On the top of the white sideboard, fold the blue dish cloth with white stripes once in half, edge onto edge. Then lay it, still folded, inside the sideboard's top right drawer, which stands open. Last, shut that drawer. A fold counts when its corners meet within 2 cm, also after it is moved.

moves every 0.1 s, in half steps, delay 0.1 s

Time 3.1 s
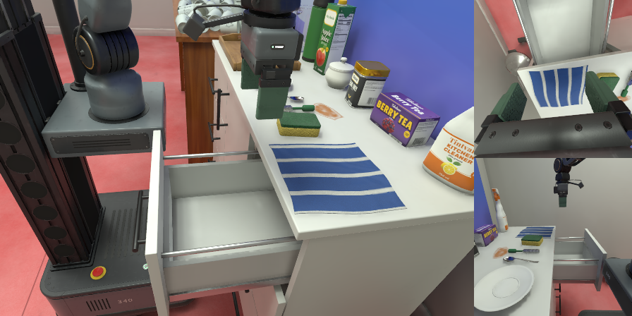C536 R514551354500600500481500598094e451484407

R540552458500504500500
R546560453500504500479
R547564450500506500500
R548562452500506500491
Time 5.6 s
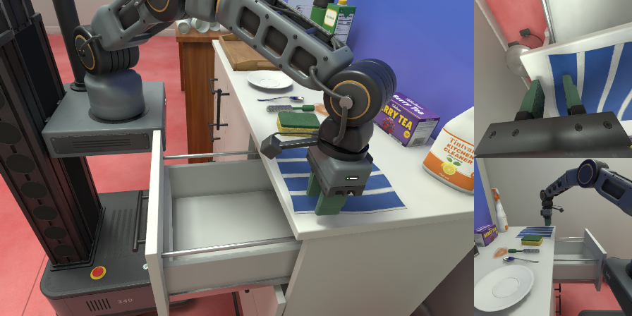C536 R543587335500600500487500599032e478516387

R502516499
R500512500
R500508500
hold
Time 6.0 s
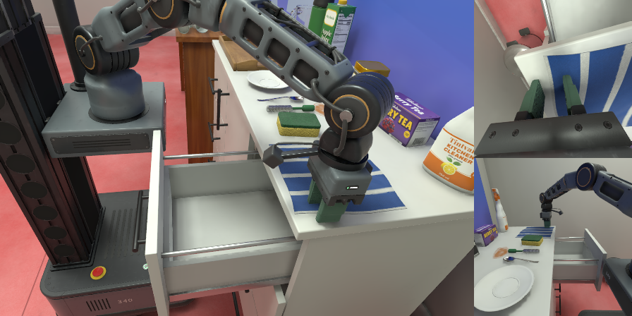C536 R543590335500600499487501599032e479517386

hold
R499504503500500500496
R500504504500500500488
R499504507
R498506510500502500480
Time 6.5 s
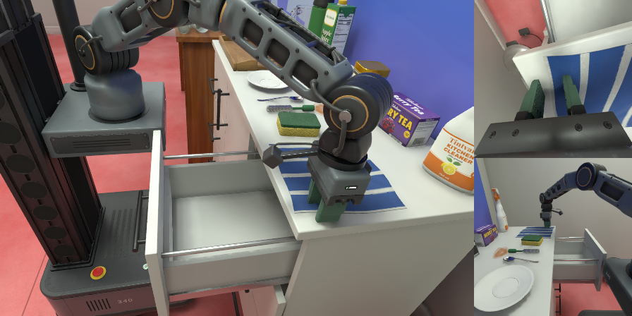C536 R543590336500600500487500599029e479517387

R498506510
R499506507500500500486
R499506507
R498506510500500500495
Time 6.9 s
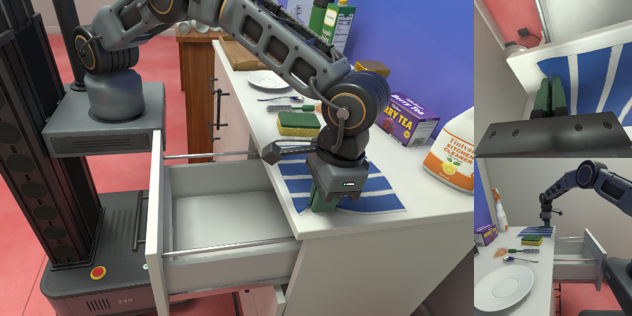C536 R543590338500600500488500599003e478515388

R498506510
R499506507
hold
hold
R499500503497500499500
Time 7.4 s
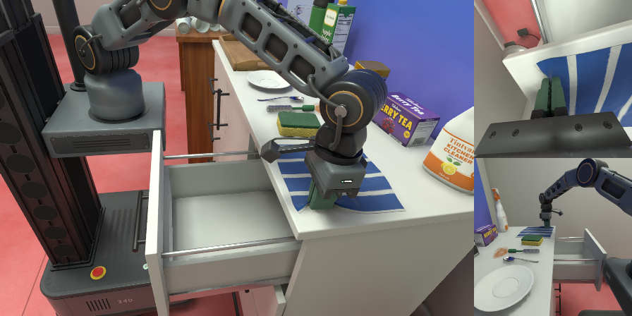C536 R543590339500600500488500599002e478514388

R500492504491500500500
R499478507483500497500
R497468508474500497500
R496462515470500497500
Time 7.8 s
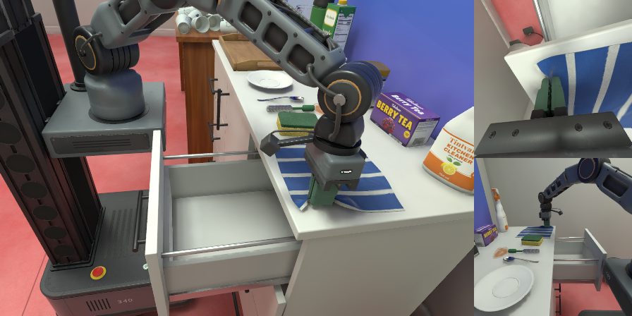C536 R542586340502599488488512599002e476508393

R496462524465500497500
R493462532462500496500
R492464539464500495500
R492468548466500494500
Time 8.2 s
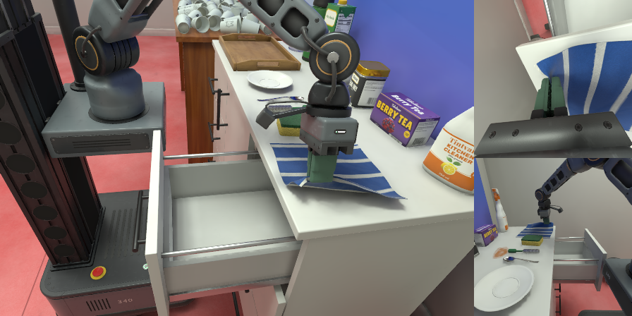C536 R541578346505593463488537592002e471497403

R491472554467500496500
R489480559472500498500
R490490561479502499500
R491500558
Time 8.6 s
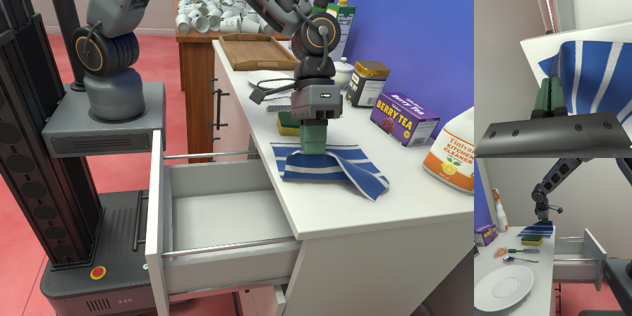C536 R540574359507583445489555583002e466491413

R490508552
R492510539500500500500
R496506524
R499504512
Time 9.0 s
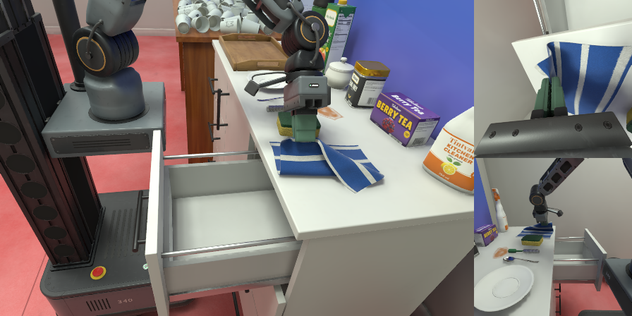C536 R538575367507583444490556582002e465489417

hold
hold
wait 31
R498502510503502501500
R497504521506506499500
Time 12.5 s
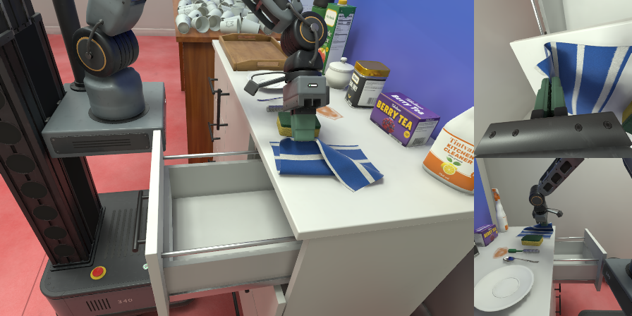C536 R538575368507583444490556582002e465489417

R499508534509510500500
R498512541512512501500
R498520541516508501500
R498528532519504502500
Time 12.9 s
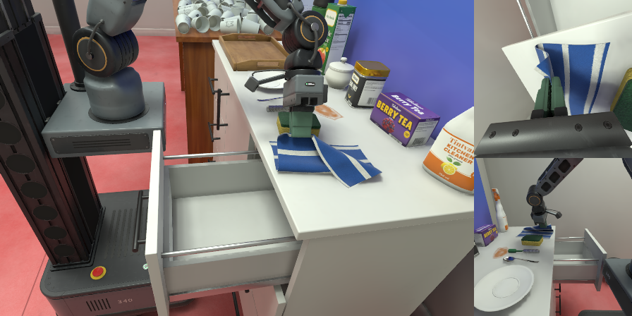C536 R538577375503587450495550587002e466489419

R498532523521502501500
R501532520522500500500
R500528518522500500500
R500526513523500502500
